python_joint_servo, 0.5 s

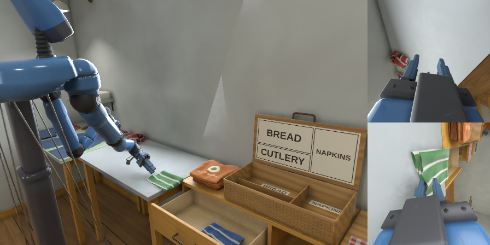R joints -43 40 28 -43 -103 43, 501 -28 840, 11 -81 -58, 0 -58 81, 22. L joints 18 7 120 -1 -102 -108, 507 357 981, 39 15 -91, -92 3 -39, 49. Torso joints 714. Base. Camera -356 -1269 1547, 66 71 -27, 72 -69 -7
right.servo_j([-0.747, 0.695, 0.494, -0.750, -1.791, 0.755])
right.gripper.move(0.022)
left.servo_j([0.310, 0.121, 2.095, -0.021, -1.782, -1.888])
left.gripper.move(0.049)
torso.move(0.714)
base.move(0.000, 0.000, 0.000)

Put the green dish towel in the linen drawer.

right.servo_j([-0.696, 0.448, 1.119, -0.728, -1.916, 0.509])
right.gripper.move(0.028)
left.servo_j([0.310, 0.121, 2.095, -0.021, -1.781, -1.888])
